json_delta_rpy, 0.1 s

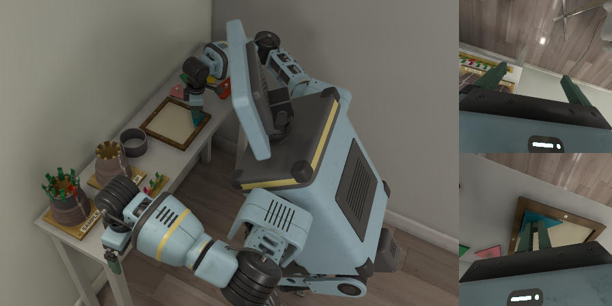R 508 -208 40, 0 0 -100, -42 91 0, 11. L 370 470 281, 0 0 -100, 0 100 0, 110. Base. Camera 5 883 1267, 20 -61 -77, -93 -37 5

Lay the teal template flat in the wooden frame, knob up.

{"right": {"position": {"x": 0.1, "y": -0.3, "z": -2.3}, "grip": 0.00}}
